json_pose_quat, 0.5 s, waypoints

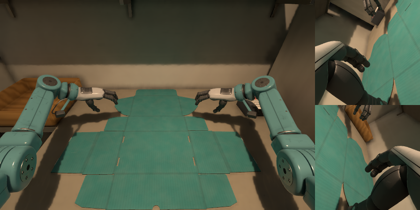R 698 -219 106, 40 24 -89, 24 90 35, 73, tips 15 2 125, 21 91 125, 4 91 125. L 700 227 109, 41 -24 -88, -23 91 -35, 73, tips 15 -2 125, 21 -91 125, 4 -91 125. Base. Head 0 36. Camera 164 0 497, 81 0 -58, 0 -100 0
{"right": {"position": [0.698, -0.219, 0.106], "rotation": [0.184, 0.157, 0.958, 0.153], "gripper": 0.073, "thumb": [0.015, 0.002, 0.125], "index": [0.021, 0.091, 0.125], "middle": [0.004, 0.091, 0.125]}, "left": {"position": [0.700, 0.227, 0.109], "rotation": [0.189, -0.149, 0.958, -0.153], "gripper": 0.073, "thumb": [0.015, -0.002, 0.125], "index": [0.021, -0.091, 0.125], "middle": [0.004, -0.091, 0.125]}, "base": [0.000, 0.000, 0.000], "head": [-0.001, 0.622]}

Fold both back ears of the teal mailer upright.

{"right": {"position": [0.697, -0.220, 0.072], "rotation": [0.185, 0.157, 0.958, 0.154], "index": [0.021, 0.091, 0.126], "middle": [0.004, 0.090, 0.125]}, "left": {"position": [0.699, 0.227, 0.074], "rotation": [0.188, -0.149, 0.958, -0.154], "index": [0.021, -0.091, 0.126], "middle": [0.004, -0.090, 0.125]}, "head": [-0.001, 0.624]}
